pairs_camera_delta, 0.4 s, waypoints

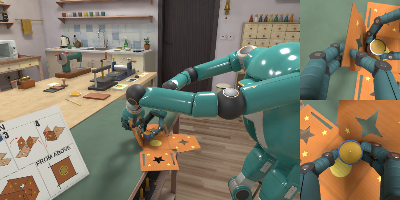R -7 153 974, -43 89 -15, -71 -24 66, 38, tips 0 -28 146, 12 27 146, -12 28 146. L -79 112 912, -14 56 82, 98 -3 18, 0, tips 0 7 144, 12 -8 147, -12 -4 146. Base. Camera 1319, 0 -94 -33

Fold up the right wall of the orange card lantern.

R: position x=+0 y=+0 z=+0 grip=-15 thumb thumb_x=+0 thumb_y=+11 thumb_z=-3 index index_x=+0 index_y=-8 index_z=-2 middle middle_x=+0 middle_y=-8 middle_z=-2 | L: position x=-1 y=-2 z=-1 rotation rx=+0.5 ry=+0.9 rz=+1.6 grip=+1 thumb thumb_x=+0 thumb_y=-26 thumb_z=-16 index index_x=+0 index_y=+28 index_z=-17 middle middle_x=+0 middle_y=+21 middle_z=-12 | base forward=+0 left=+0 turn_left=+0.0
